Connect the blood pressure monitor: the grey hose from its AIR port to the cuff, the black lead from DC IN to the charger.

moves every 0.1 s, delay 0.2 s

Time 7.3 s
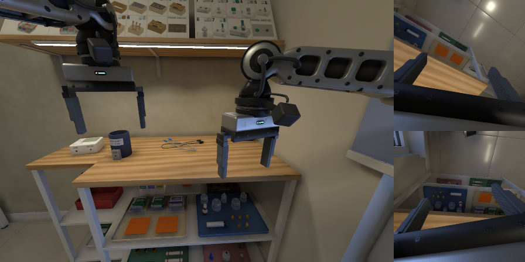C516 R527543316500600500407500464110e595500295 L452521322500600500407500464110e433483255 E479517

hold
B501500503
B503500510
B507500520
B511500531
R499500501 L499501500 B514501541
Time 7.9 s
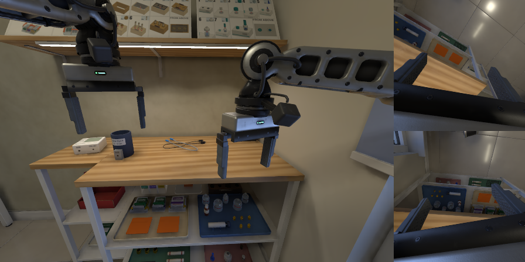C516 R527543316500600500407500464110e595500294 L452521322500600500407500464110e433483255 E479517

B517501550
R499500500 B520501558
L499500500 B522501565
L499500500 B524501570
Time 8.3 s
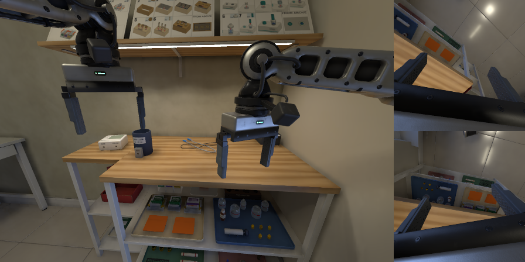C516 R527543316500600500407500464110e596500292 L452521322500600500407500464110e434483256 E479517

R499500500 B525502575
B527502579
B527502581
B527502581
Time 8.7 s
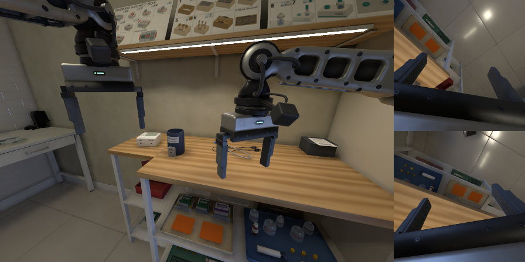C516 R526543316500600500407500464110e597500291 L452521322500600500407500464110e434483256 E479517

B527502580
B527502578
B526502575
B524502570
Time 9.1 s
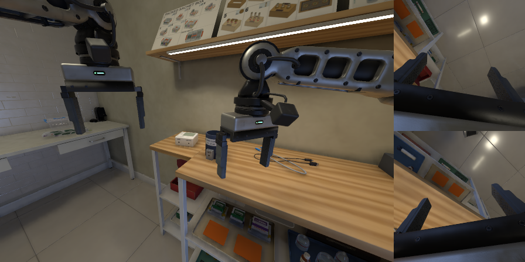C516 R526543316500600500407500464110e597500291 L452521322500600500407500464110e434483255 E479517

B521501564
B519501557
B517501549
B514501540
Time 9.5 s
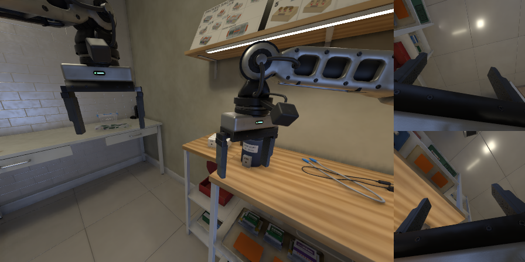C516 R526543316500600500407500464110e594500295 L452521322500600500407500464110e432483255 E479517

R501500499 B510500531
L501499500 B506500521
B503500510
L501500500 B505500500
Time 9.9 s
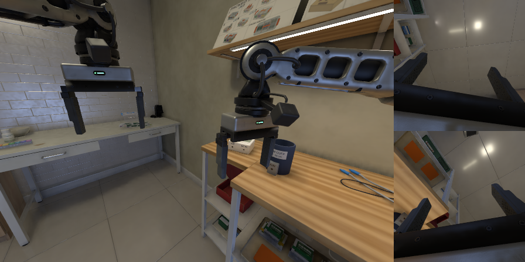C516 R527543316500600500407500464110e594500295 L452521322500600500407500464110e433483255 E479517

B513500491
L501501501 B526499483
B538499476
R501501501 B548499471
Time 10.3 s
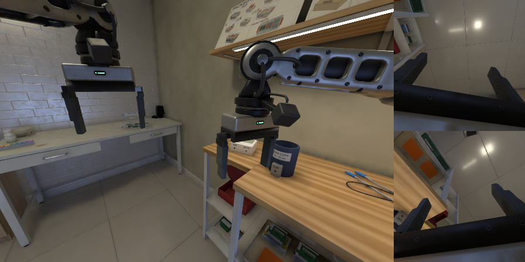C516 R527543316500600500407500464110e594500295 L452521322500600500407500464110e433483255 E479517

B556499466
L500500501 B562498461
B565497458
B566497458
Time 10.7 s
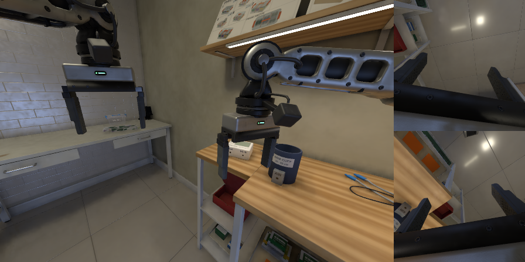C516 R527543316500600500407500464110e595501295 L452521323500600500407500464110e433483255 E479517

B565498459
B561498461
B555498465
B547498470
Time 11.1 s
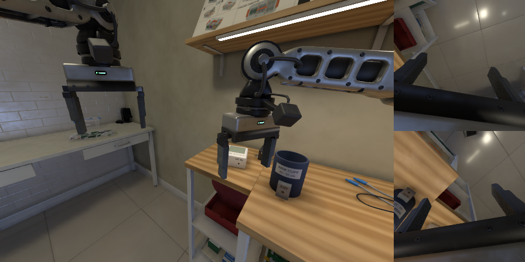C516 R527543316500600500407500464110e595500294 L452521323500600500407500464110e433483255 E479517

B537499476
B526500483
R500499499 B514500491
B504500496
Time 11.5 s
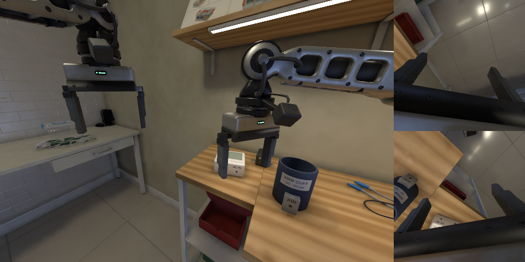C516 R527543316500600500407500464110e595500294 L452521323500600500407500464110e433483255 E479517

B499500492
B499500483
B500500473
B501500463
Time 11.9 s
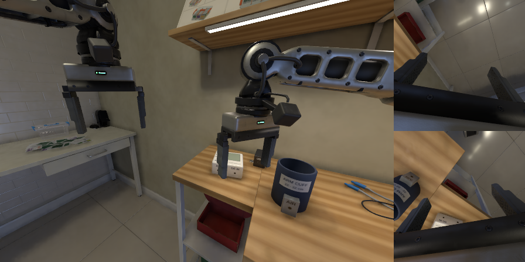C516 R527543316500600500407500464110e595500295 L452521323500600500407500464110e433483255 E479517

B501500454
R501500500 L501500500 B501500447
B500500440
B500500434
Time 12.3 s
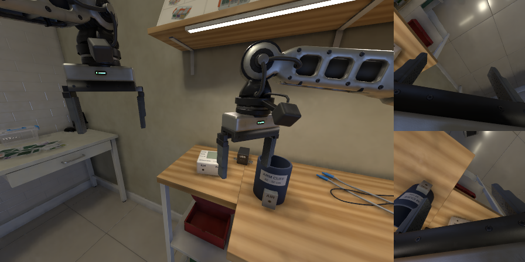C516 R527543316500600500407500464110e593500296 L452521323500600500407500464110e432483254 E479517

B500500429
B500500424
B500500421
L501500500 B500500419
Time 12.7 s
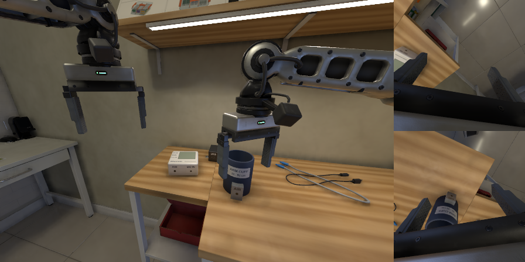C516 R527543316500600500407500464110e593501297 L452521323500600500407500464110e432483253 E479517

B500500418
B500500417
B500500418
B500500421
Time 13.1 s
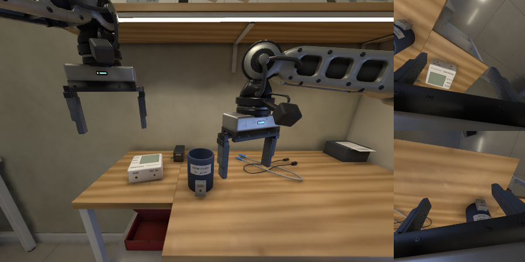C516 R527543316500600500407500464110e595501294 L453521323500600500407500464110e433484255 E479517

B500500425
B500500429
B500500434
B500500440
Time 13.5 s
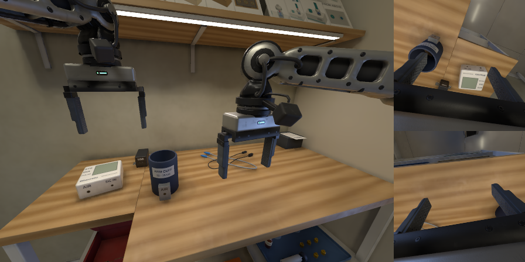C516 R527543316500600500407500464110e595501294 L453521323500600500407500464110e433484255 E479517

L499500500 B500500448
B500500456
B500500464
B500500473
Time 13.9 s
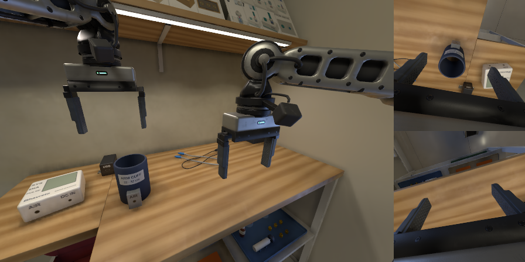C516 R527543316500600500407500464110e595501294 L452521323500600500407500464110e433484255 E479517

R499500500 L499500500 B500500482
L498500499 B500500492
L499500499
hold
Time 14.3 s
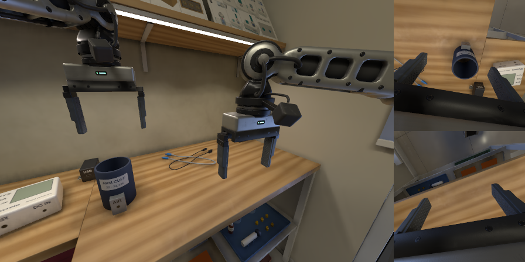C516 R527543316500600500407500464110e595500295 L452521323500600500407500464110e433483255 E479517

hold
hold
R500497500e500497500 L500497500e500497500
R500490500e500490500 L500490500e500490500
R500481500e500482500 L500481500e500483500
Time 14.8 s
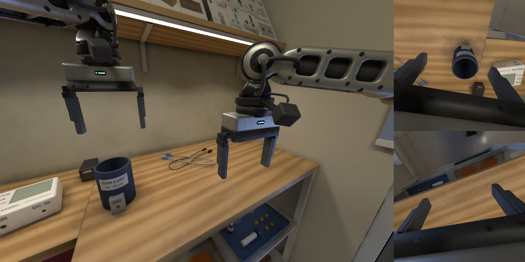C516 R527543316500600500407500464110e595500295 L452521322500600500407500464110e433483255 E479517

R500475500e499478500 L500475500e501479501
R500473500e499477499 L500474500e502479501
R500477500e500479500 L500477500e501479500
R500480500e500479500 L500480500e500479500
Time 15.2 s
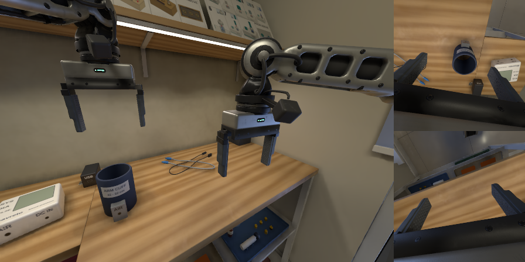C516 R527541316500600500407500464110e594500294 L452519322500600500407500464110e433483255 E479517

R500481500e500479500 L500480500e500479500
R500480500e500479500 L500480500e500479500
R500483500e501481500 L500483500e498479499
R500490500e501486501 L500490500e497483499
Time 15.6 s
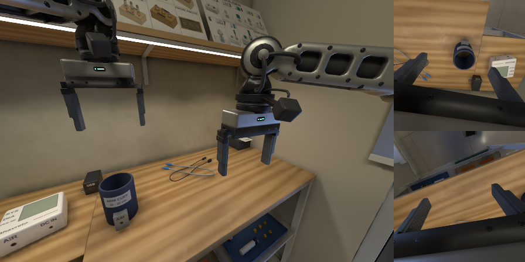C516 R527541316500600500407500464110e594500294 L452519322500600500407500464110e433483255 E479517

hold
hold
hold
hold
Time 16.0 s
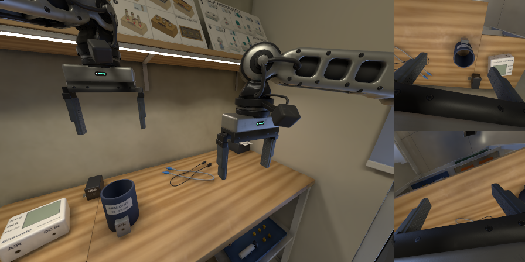C516 R527543316500600500407500464110e595500295 L452521322500600500407500464110e433483255 E479517

L500500500
E505510
E517533
E530559
E537572
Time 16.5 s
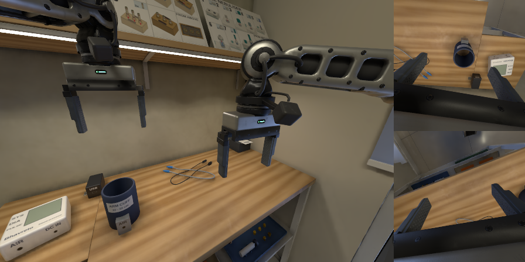C519 R529542316500600500406500466110e596500293 L454520323500600500406500466110e433482257 E480519

E531561
hold
hold
hold
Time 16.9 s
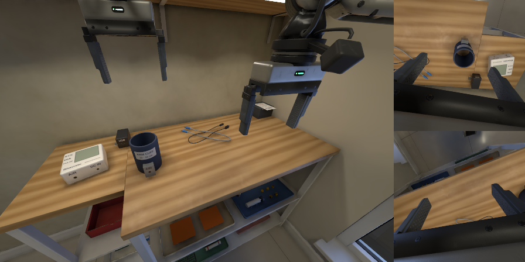C534 R540536312500600500402500479110e604494281 L467514330500600500402500478110e438477266 E488534

hold
hold
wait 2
R500503504499504500494 L501503502499496499496
R500507511497510501478 L503507505498491498484
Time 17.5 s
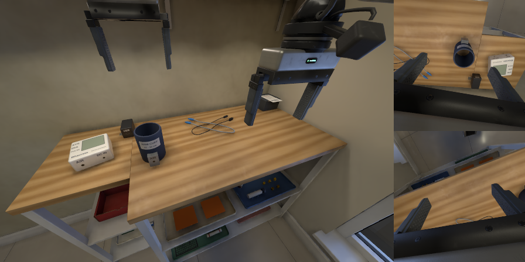C535 R541536312500600500402500479110e604493280 L468514330500600500402500479110e438476267 E488535

R499514521495518502500 L506514510497484496500
R499519528493524502482 L509520513496478494487
R498522533492528502500e489502515 L510524515495474493500e498520519
R498522535492530503484e488504516 L511524517494472492487e498522520
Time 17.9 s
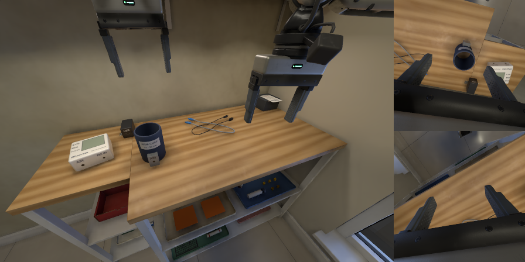C535 R540540318498600495400498499074e603494283 L470518333505600497407503462082e439478270 E488535

R497522536493531503500e491512520 L510524517494471492500e499520517
R497523535493531504488 L511524517494471493487e497519516
R497523536493530504500e492518520 L512525518494471493500
R497523537494530505492e493520519 L511525518495471492489
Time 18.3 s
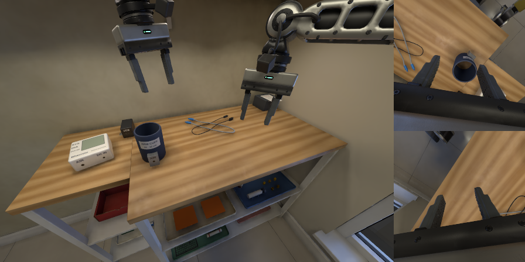C535 R539549333489598485409496542042e598497290 L474528340518598493431507428056e438487277 E488535

R497523537494530506500 L511525518495471492500
R497522537495530507496 L510524519496471492491e492517509
R496522538496530507500 L510524520497472492500
R496522539497531508500 L510524520498472492495
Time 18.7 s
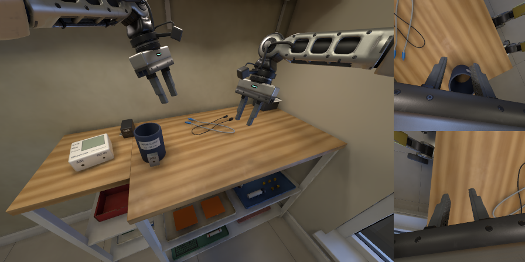C535 R538561351472595484442497581030e593506300 L480540349533594497474506404035e436496284 E488535

R496521539498531508500 L510523520500471492500
R497522540498530509500 L510524520501471492497
R497522540499530509500 L509523521502471492500
R497522540499530509500e492514509 L509524522504471492500
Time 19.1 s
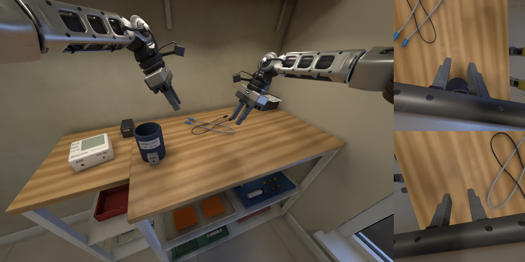C535 R536570368457590495483497599030e590513305 L484551358542590512516505402027e433499285 E488535

R497522536499527508500 L508523522505471492500e493504501
R498523530499523506500 L507523522506471493500e496505502
R499523518500514504500 L507524522507471493500e503504503
R500519507 L507523521507471493500e512502503
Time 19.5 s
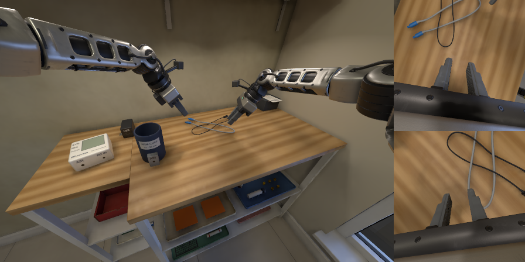C535 R535580383448585512523500597030e586520309 L487561367542584536557507418027e431501285 E488535

R500511501 L507523521507471493500e522502504
L506523521507472493500e533500504
L505520518506475494500e539500503
L504517516505477495500e539503502
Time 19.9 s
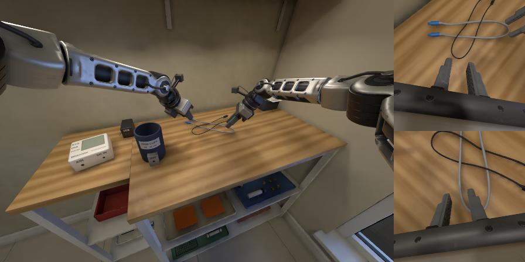C535 R535585384448584515528500596030e585523309 L490571376530575559586506449027e439502287 E488535

L503517515505478495500e531511504
L503521514505479495500e522521507
L502524512504482496500e516526508
L502521508e508523507
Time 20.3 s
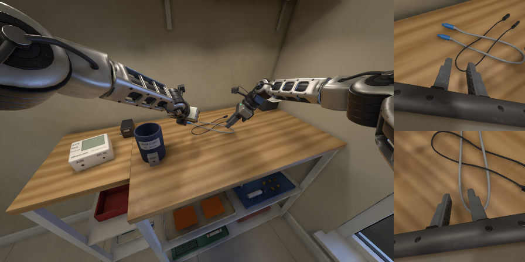C535 R535586384448584515527500596030e585523309 L491578382516570570597502475027e450504288 E488535

L500516503501496499500e500516505
L499509500
hold
hold
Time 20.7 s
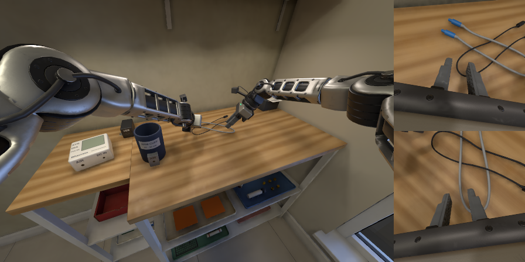C535 R535585384448584515527500596030e586523309 L492587385509567573599500488027e453514291 E488535

hold
R497505501 L501503504
R494510501 L501508507e498516504
R491516502 L502514511e496526505
R490518503 L501516514e499533506
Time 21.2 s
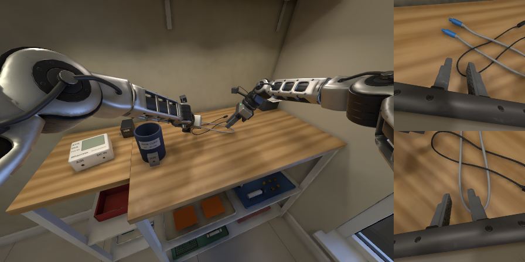C535 R534587385448584515527500596030e585524310 L492588386509567574599500488027e453517292 E488535

R492517503 L501516512e500530503
R496515502 L501515508e500525501
R498510501 L500510504e500516501
R499506500 L500507502e500510500
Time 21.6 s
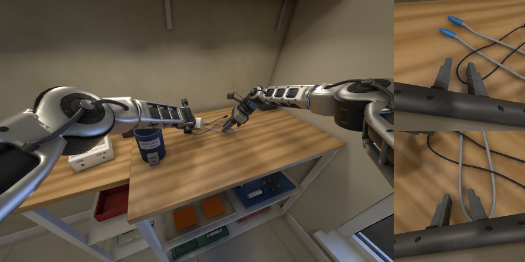C535 R531594385448584515527500596030e581528312 L493594390509567573599500488027e453530294 E488535

R499503500 Le498506500
R500501500 L500501501
hold
hold
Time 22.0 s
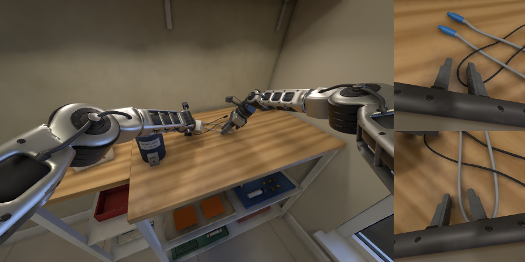C535 R530596386448584515527500596030e581529312 L493597391509567574599500488027e452533294 E488535

hold
R500500500500500500470 L500500500500500500473
hold
hold
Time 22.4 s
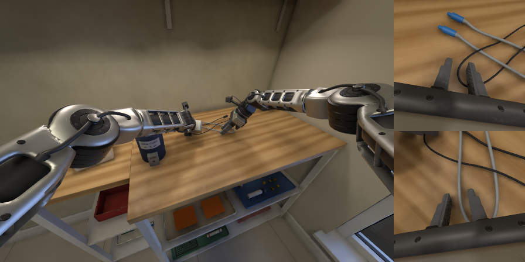C535 R531596386448584515527500596030e581529312 L493597391509567574599500488026e453533294 E488535

hold
hold
hold
R503494497
R507488494
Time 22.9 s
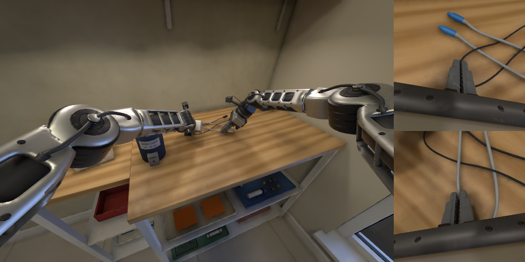C535 R531596386448584515527500596005e581529312 L493597391509567573599500488002e453533294 E488535

R513482489
R518479483500499500500
R524477479500498500500
R528478476
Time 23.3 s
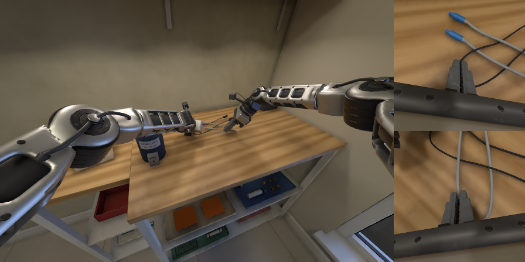C535 R534591382448584515527500596005e586525310 L493597391509567573599500488002e453533294 E488535

R529479474499498500500e533494475
R529479474499497500500
R529479474500497500500
R529479474500497500500
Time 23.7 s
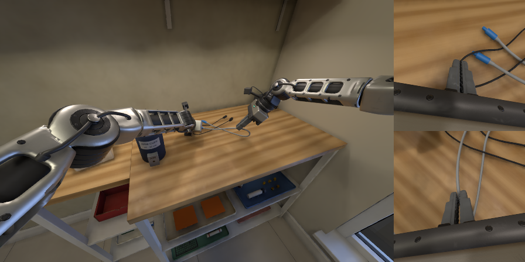C535 R548580371447584513524500597005e603520297 L493597391509567573599500488002e452533294 E488535

R531482475499496500500
R532485476499496500500
R533488477499495500500
R531491479500495500500
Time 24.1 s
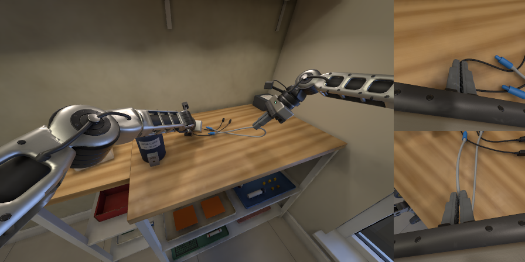C535 R561572360447584511519500598005e613521286 L493597391509567573599500488002e453533294 E488535

R524494484
R515497490500498500500
R506499495
R502499499
